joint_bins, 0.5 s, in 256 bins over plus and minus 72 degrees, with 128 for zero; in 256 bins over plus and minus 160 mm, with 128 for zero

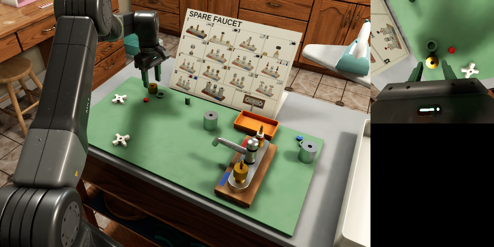R joints -29 69 40 0 71 127, 713 282 60, 0 0 -100, -99 15 0, 48. Torso joints 491. Base. Camera -39 -360 715, 63 41 -66, 55 -84 0

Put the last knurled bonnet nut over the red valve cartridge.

128 132 128 128 124 128 112 128 128 128 128
